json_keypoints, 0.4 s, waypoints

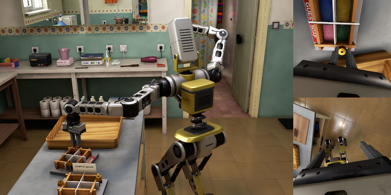R 356 -190 364, 0 0 -100, 0 -100 0, 110. L 61 701 76, 0 0 -100, 86 52 0, 22. Base. Camera -1295 1078 831, 80 -48 -35, -52 -85 -3
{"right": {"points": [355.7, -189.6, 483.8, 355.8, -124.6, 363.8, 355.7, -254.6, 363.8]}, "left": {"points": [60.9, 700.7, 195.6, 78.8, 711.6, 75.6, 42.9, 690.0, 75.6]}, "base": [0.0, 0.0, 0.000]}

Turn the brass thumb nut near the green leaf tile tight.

{"right": {"points": [356.2, -190.1, 483.3, 356.2, -125.0, 363.3, 356.2, -255.0, 363.2]}, "left": {"points": [60.6, 699.3, 195.7, 76.7, 693.6, 75.8, 44.7, 705.2, 75.7]}}
